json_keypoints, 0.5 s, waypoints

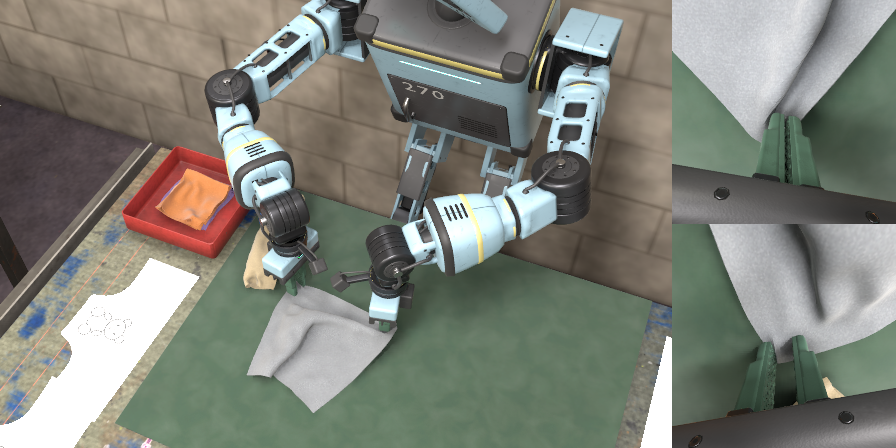R 589 -113 868, 0 3 -100, 99 -17 -1, 16. L 612 86 892, -1 -3 -100, -96 -26 2, 2. Base. Camera 1402 426 2158, -58 -31 -75, -44 90 -3
{"right": {"points": [589.7, -117.0, 987.7, 571.5, -110.4, 867.9, 607.4, -116.5, 867.6]}, "left": {"points": [612.8, 90.0, 1012.1, 601.3, 83.0, 892.3, 622.7, 88.8, 892.0]}, "base": [0.0, 0.0, 0.000]}

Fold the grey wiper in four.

{"right": {"points": [593.1, -117.2, 984.7, 578.1, -111.1, 864.9, 607.2, -116.1, 864.6]}, "left": {"points": [613.5, 89.9, 1011.7, 600.7, 82.7, 892.0, 624.4, 89.1, 891.6]}}
